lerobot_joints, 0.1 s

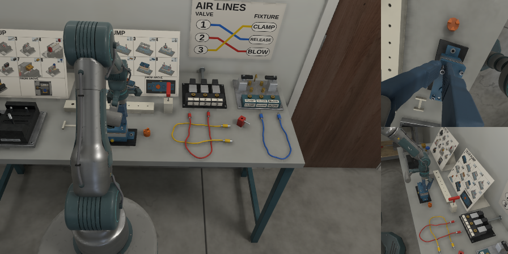R joints -17 31 112 0 37 -89, 509 150 946, 0 0 -100, -96 -29 0, 8. Torso joints 214. Camera -329 -312 1928, 66 14 -73, 27 -96 6
{"j1.pos": -17.4, "j2.pos": 30.6, "j3.pos": 112.1, "j4.pos": -0.3, "j5.pos": 37.3, "j6.pos": -89.1, "grip.pos": 9, "t1.pos": 214.3}

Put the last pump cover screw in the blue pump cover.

{"j1.pos": -17.6, "j2.pos": 30.8, "j3.pos": 112.2, "j4.pos": -0.3, "j5.pos": 36.9, "j6.pos": -89.0, "grip.pos": 0, "t1.pos": 214.3}
